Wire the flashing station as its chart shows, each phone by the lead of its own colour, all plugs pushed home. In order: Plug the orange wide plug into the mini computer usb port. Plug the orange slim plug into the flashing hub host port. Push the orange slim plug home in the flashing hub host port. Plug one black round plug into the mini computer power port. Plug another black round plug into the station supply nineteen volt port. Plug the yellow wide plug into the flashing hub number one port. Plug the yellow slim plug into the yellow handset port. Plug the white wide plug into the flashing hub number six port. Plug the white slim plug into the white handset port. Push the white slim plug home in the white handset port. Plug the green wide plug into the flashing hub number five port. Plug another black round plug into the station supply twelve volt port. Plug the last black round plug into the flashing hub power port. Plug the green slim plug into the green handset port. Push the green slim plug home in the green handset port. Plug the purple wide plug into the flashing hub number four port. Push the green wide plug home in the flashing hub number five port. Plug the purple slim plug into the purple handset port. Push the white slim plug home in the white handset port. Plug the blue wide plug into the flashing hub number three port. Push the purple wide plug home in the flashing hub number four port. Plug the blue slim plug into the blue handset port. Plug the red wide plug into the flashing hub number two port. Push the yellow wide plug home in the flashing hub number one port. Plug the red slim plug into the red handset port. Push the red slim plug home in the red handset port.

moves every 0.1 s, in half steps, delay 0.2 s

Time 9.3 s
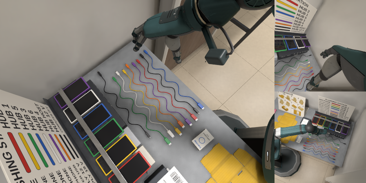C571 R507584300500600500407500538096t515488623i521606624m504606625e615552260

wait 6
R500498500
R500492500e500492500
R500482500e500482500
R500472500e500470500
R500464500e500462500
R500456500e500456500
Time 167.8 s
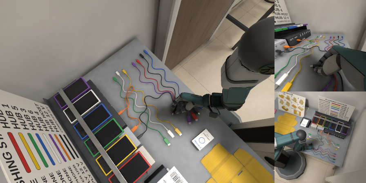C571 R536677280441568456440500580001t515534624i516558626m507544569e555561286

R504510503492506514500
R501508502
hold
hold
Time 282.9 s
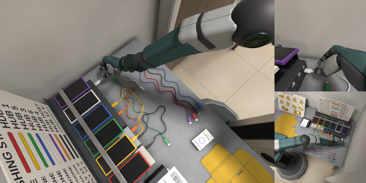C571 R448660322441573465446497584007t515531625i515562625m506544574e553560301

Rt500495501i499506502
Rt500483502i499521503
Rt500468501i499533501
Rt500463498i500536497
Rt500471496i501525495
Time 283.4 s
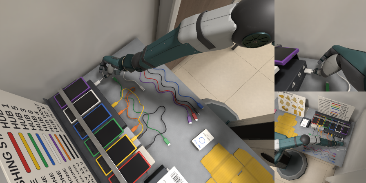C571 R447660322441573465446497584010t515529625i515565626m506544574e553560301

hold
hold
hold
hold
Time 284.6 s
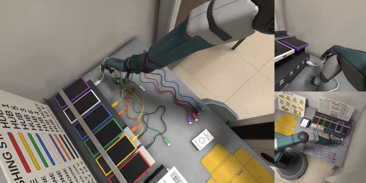C571 R458655315457587475427483566042t515507621i515585621m506544574e554547299

R552494453541458484500t501512494i501490498
R550494454541458484500i501489500
R549492457541458484500t501510499i501495500
R549492457541458487500t500504500
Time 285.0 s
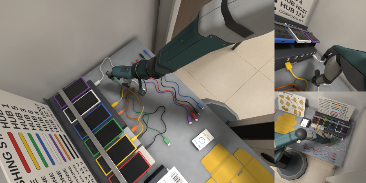C571 R469654307472596494410476535021t517521607i517571608m506544574e555537295

R551492456539458488500t499498499i500498499m500500499
R550492454539456488500t500496500i500497500m501500500
R549492457539456488500t500501500m501500500
R549492457540454490500t501503500m500500501
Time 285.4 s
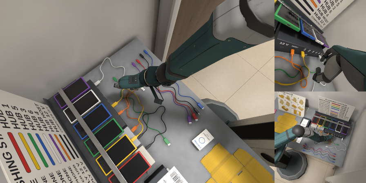C571 R480653299479597515402479500015t517526606i517567608m506544574e557529290

R550492459538454490500t501504500m499500500
R549494457538454490500t501502499i501496499m499500499
R545494462535458492500t500502500i500500499m499500500
R529496475522472495500t500502499i501497499m500500499
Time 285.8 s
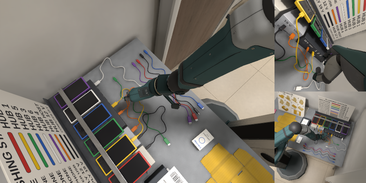C571 R489651292479592533406489468012t517527606i517565608m506544574e559523285

Rt500500501i500502500m500500501
hold
hold
B501500500
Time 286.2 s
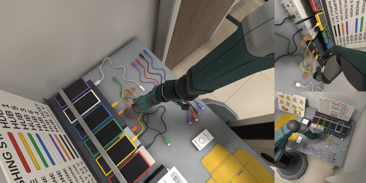C571 R495650287474586543414500449009t518529606i518563607m506543574e561519281

B507500499
B519500497
B532500496
B545500495
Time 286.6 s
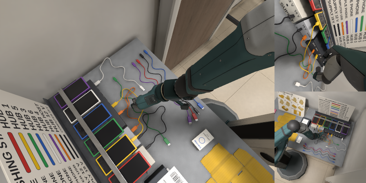C571 R494650289474587543414500449010t518529607i518565607m506543574e560519282

B555500493
B562500492
B566500491
B567499490
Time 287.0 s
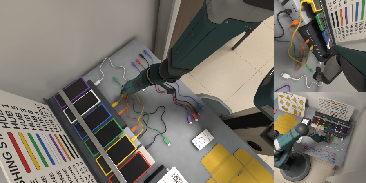C571 R481650306475587543413500451010t518529607i518565607m506543574e549519296

B564499490
B557500492
B549500495
B538500494
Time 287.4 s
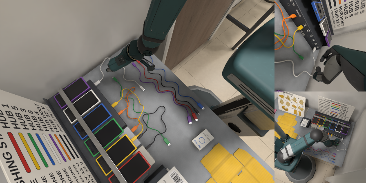C571 R464650330477587544412500453010t518529607i518565607m506543574e532519318

B524500495
B511500498
hold
hold
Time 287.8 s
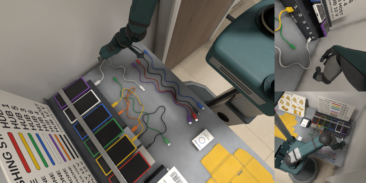C571 R456650343477587544411500454010t518529607i518565607m506543574e522519332

hold
hold
hold
hold
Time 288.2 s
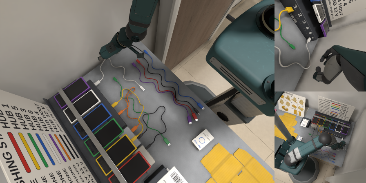C571 R456650343477587544411500454010t518529607i518565607m506543574e522519333

R539518472486510496500
R578534443473518492500
R602530428465524490500
R603516425465524490500
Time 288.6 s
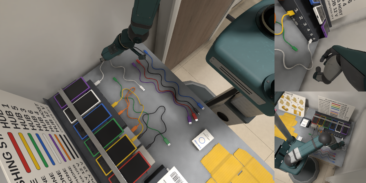C571 R461653339481590539409499458010t518529607i518565607m506543575e522519332

R599524427466524489500
R592544431470520487500
R577576442475518488500
R562592455482514492500
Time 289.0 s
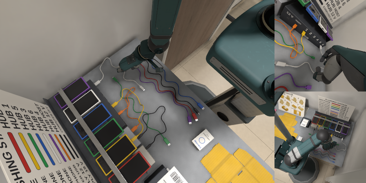C571 R482658324492598519403497474010t518529607i518565607m506543575e522518325

R536568474490508494500
R514526488496502497500
hold
hold
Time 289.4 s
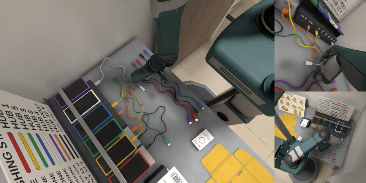C571 R493672316499600509402500482010t518529607i518565607m506543575e516531320

hold
hold
hold
R502504495510482506500
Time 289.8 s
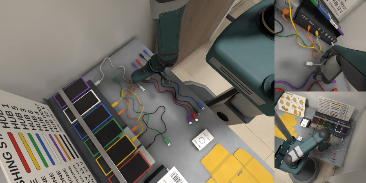C571 R493672315499600509402500482010t518529607i518565607m506543575e516532319

R501510490522466511500
R504514486528456514500
R504512486529456516500
R504512486529458516500
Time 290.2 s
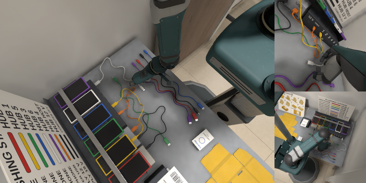C571 R493673315494599515404498471010t518529607i518565607m506543575e516533318

R504512486529460516500
R504514486527464515500
R503516489523470513500
R502518495513482507500
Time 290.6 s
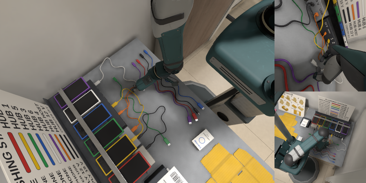C571 R493676313476592531418498443010t518529607i518565607m506543575e514539314

R501518497
R500518500500500500500
R500516500t500505499i500495500
R500510500
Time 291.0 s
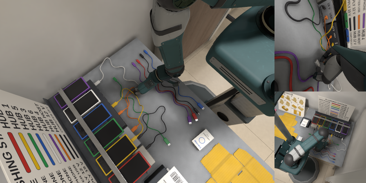C571 R493679311466587537426500432010t518529607i518565607m506543575e513545312

hold
Ri500496500
Ri500496501
Rt500501501
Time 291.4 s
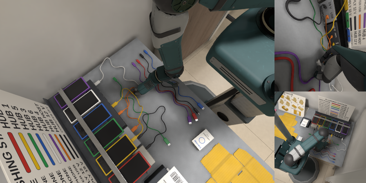C571 R492680311466587537426500432005t517533606i518563607m506543574e513546311

Rt500497500i500495500
Ri501495500
hold
Rt500501500i500499500
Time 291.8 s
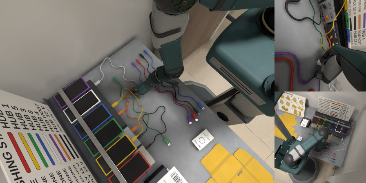C571 R492680311466587537426499432004t517534606i518562608m506543574e513546311

R506506503t500503499i500498499m500500498
Rt500504499i500497499m500500497
Rm500500497
Rm500500497
Rm500500497
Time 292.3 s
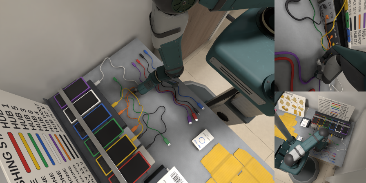C571 R492680311466587537426499433003t517534605i518561607m506543572e513546311

Rm500500497
Rm500500497
Rm500500497
hold
R504504503498502496500m500501498
R504504500487514489500
R506504494476528481500
